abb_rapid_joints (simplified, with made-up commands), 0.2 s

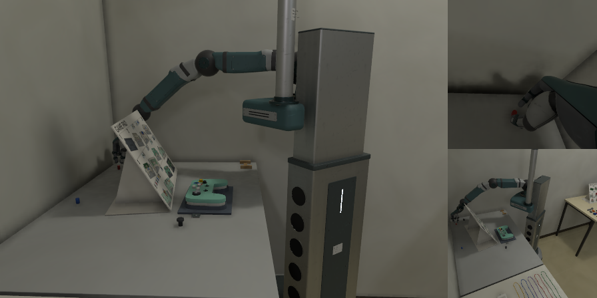R joints -44 80 49 17 27, 583 538 821, -19 20 -96, 92 37 -11, 11, tips 15 28 125, 15 65 125, 6 44 74. Torso joints 717. Base. Camera -790 814 1178, 84 -49 -23, -51 -86 -1
MoveAbsJ [-43.6,79.8,49.2,17.5,27.3], v10, fine, tool0;
g_MoveTo 11.3;
Set_thumb [14.9,28.3,124.6];
Set_index [15.4,65.1,125.4];
Set_middle [6.1,44.0,74.1];
Set_torso [717.4];
Set_base [0.0,0.0,0.0];

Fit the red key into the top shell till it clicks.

MoveAbsJ [-43.7,82.9,45.6,18.0,27.0], v80, fine, tool0;
g_MoveTo 11.0;
Set_thumb [15.1,29.1,124.1];
Set_index [15.0,65.9,126.2];
Set_middle [6.1,44.0,74.2];
